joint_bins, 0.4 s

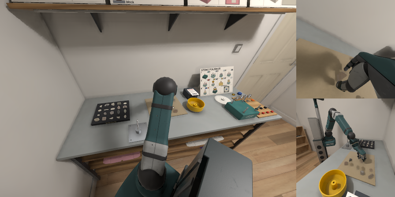R joints 65 36 97 10 6, 345 -563 797, 6 2 -100, 35 -94 0, 24, tips 15 19 124, 15 74 125, 6 43 74. Torso joints 480. Base. Head -51 39. Camera -6 106 1443, 49 -60 -63, -78 -63 0

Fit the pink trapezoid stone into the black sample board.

128 131 129 125 129 62 128 130 128 128 126 128 128 128 128 128 128 128 128 128 128
